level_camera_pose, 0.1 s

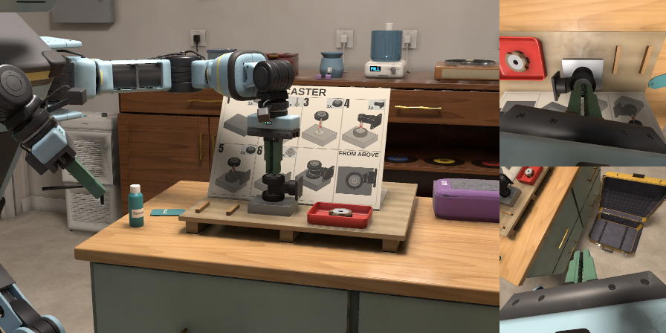R -250 282 1065, 61 77 18, 28 0 -96, 4. L 52 351 1506, 0 100 -1, -87 1 50, 8. Base. Camera 1154, 0 23 97, 100 1 0
R437570516561577518528500404004 L513588626500600499413501550008 B500500500

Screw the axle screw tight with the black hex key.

R437570516561577518528500404000 L513588626500600499449501586000
